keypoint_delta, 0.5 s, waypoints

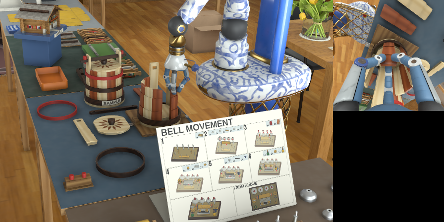R 63 734 1672, 1 100 1, -94 1 -34, 15, tips 0 -15 147, 14 8 147, -14 8 146. Base. Camera 899, 2 44 90, 100 -4 0

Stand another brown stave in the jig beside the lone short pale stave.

R500500500485500495515500505t500511495i487494494m515490492 B501500500
